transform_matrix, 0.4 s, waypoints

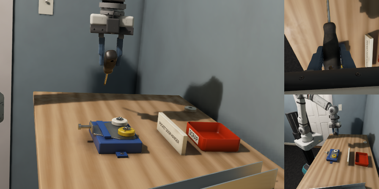R 508 90 174, 4 -3 -100, 96 29 3, 33. Base. Camera 718 -920 344, -11 96 -24, 99 14 10
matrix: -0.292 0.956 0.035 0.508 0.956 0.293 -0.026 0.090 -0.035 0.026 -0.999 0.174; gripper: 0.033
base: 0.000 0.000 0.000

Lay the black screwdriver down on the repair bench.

matrix: -0.029 1.000 0.004 0.478 0.921 0.025 0.388 0.157 0.388 0.015 -0.922 0.098; gripper: 0.000
